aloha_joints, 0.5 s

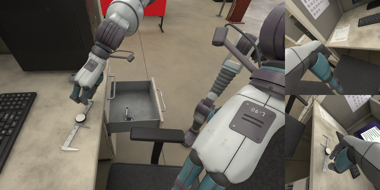R joints 21 59 -18 108 26 -44 19, 648 -458 359, 21 -23 -95, 95 27 15, 14, tips 21 41 154, 30 75 155, 6 75 154. L joints 56 16 -45 112 10 -100 48, 679 -27 503, 0 0 -100, -100 0 0, 119, tips 21 13 152, 30 -130 154, 6 -130 154. Torso joints 500. Camera 823 -57 782, -56 -42 -71, -63 77 4
[0.978, 0.271, -0.778, 1.951, 0.179, -1.741, 0.830, 1.00, 0.021, 0.013, 0.152, 0.030, -0.130, 0.154, 0.006, -0.130, 0.154, 0.359, 1.035, -0.322, 1.888, 0.461, -0.763, 0.328, 0.11, 0.021, 0.041, 0.154, 0.030, 0.075, 0.155, 0.006, 0.075, 0.154, 0.500]

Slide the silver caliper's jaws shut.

[0.978, 0.271, -0.778, 1.951, 0.179, -1.741, 0.830, 1.00, 0.021, 0.013, 0.152, 0.030, -0.130, 0.154, 0.006, -0.130, 0.154, 0.378, 1.015, -0.350, 1.849, 0.466, -0.729, 0.294, 0.12, 0.021, 0.041, 0.154, 0.030, 0.075, 0.155, 0.006, 0.075, 0.155, 0.500]
